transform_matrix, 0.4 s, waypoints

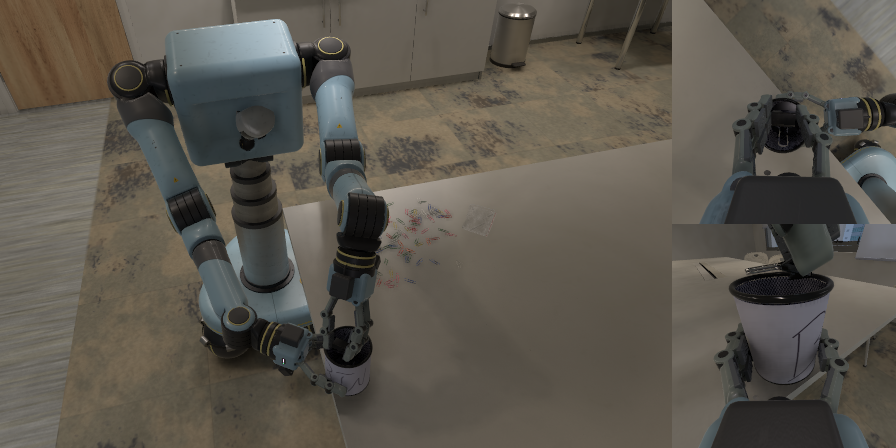R 779 100 798, 57 82 -10, 82 -57 1, 78. L 787 77 889, 42 -28 -87, -67 -74 -8, 32. Camera 1261 -36 1614, -72 17 -67, 25 97 -2
right matrix: 0.047 0.821 0.569 0.779 0.085 -0.571 0.817 0.100 0.995 0.010 -0.097 0.798; gripper: 0.078
left matrix: 0.616 -0.669 0.416 0.787 -0.613 -0.739 -0.281 0.077 0.495 -0.082 -0.865 0.889; gripper: 0.032

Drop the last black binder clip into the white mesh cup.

right matrix: 0.046 0.821 0.569 0.779 0.086 -0.571 0.817 0.100 0.995 0.011 -0.097 0.798; gripper: 0.069
left matrix: 0.617 -0.669 0.414 0.788 -0.614 -0.739 -0.278 0.078 0.492 -0.083 -0.866 0.890; gripper: 0.026
